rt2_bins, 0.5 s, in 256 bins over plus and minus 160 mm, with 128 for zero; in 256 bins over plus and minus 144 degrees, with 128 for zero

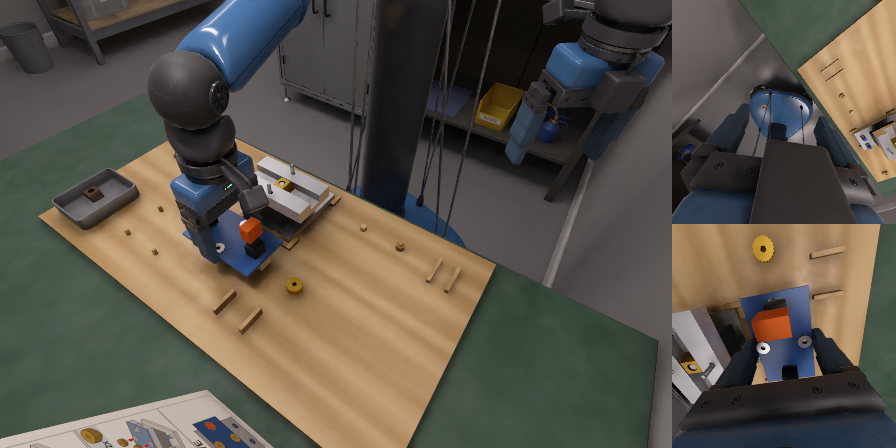R 461 -391 67, 0 0 -100, 77 -64 0, 76. L 469 40 201, 0 0 -100, 0 -100 0, 94. Base. Camera 823 -280 481, -66 8 -74, 10 99 2

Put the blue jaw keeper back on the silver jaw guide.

0 90 160 171 130 130 128 77 128 128 128 128 128 128 0 128 128 128
